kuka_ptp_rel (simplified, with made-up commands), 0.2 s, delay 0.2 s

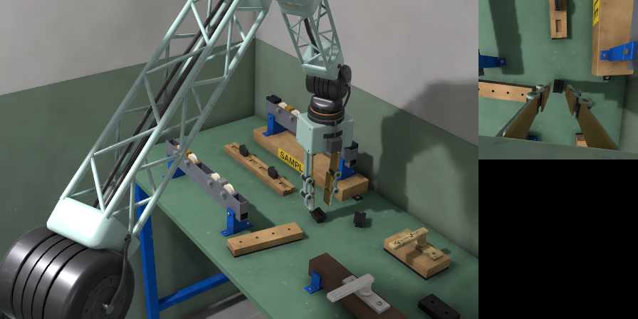R joints -12 52 93 0 35 -55, 860 173 70, 0 0 -100, 91 -41 0, 43. Torso joints 195. Base. Camera -284 -630 991, 62 60 -50, 69 -72 0

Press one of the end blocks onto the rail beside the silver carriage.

PTP_REL {A1 0.03, A2 0.05, A3 -0.13, A4 0.22, A5 0.21, A6 -0.15}
